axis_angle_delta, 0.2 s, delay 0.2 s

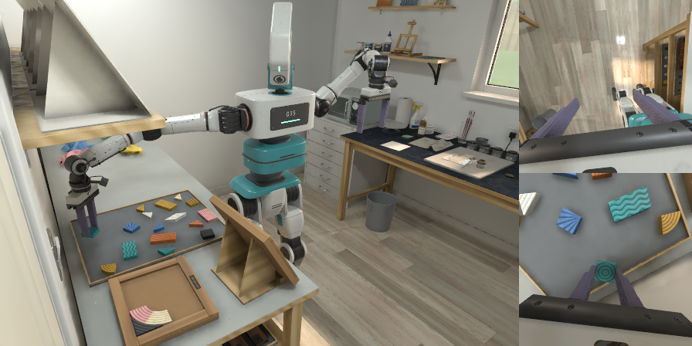R -15 -809 73, 0 -1 -100, 77 -64 1, 46. L 339 280 382, 0 0 -100, 0 -100 0, 128. Base. Camera 1257 -902 804, -76 51 -41, 56 83 1

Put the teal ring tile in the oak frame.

right position: 9.4 4.8 1.3; rotation: 0.03 0.01 1.00 15.1; gripper: 3.6
left position: 0.0 0.0 0.0
base: 0.0 0.0 0.0
